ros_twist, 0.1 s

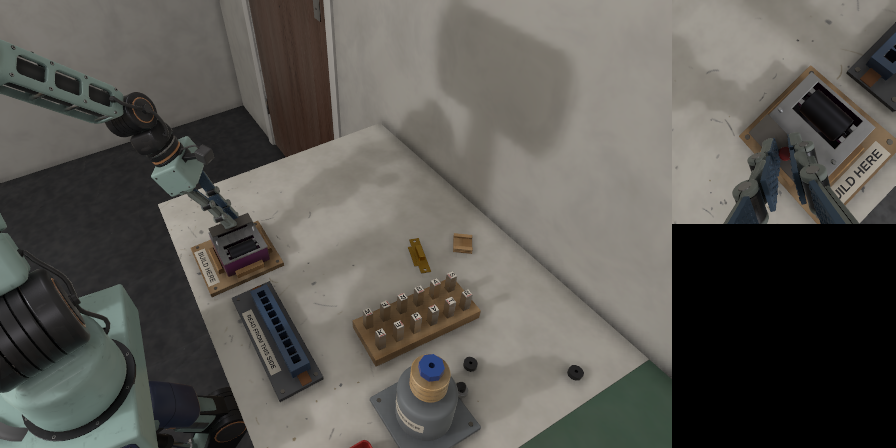R 302 336 96, 37 -15 -92, -43 -90 -3, 12. Base. Camera 275 -428 779, 23 66 -71, 92 -39 -6

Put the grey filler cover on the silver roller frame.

twist: {linear: {x: 0.001, y: -0.001, z: -0.027}, angular: {x: 0.00, y: 0.00, z: 0.00}}
gripper: {position: 0.000}
cmd_vel: {linear: {x: 0.000, y: 0.000}, angular: {z: 0.00}}
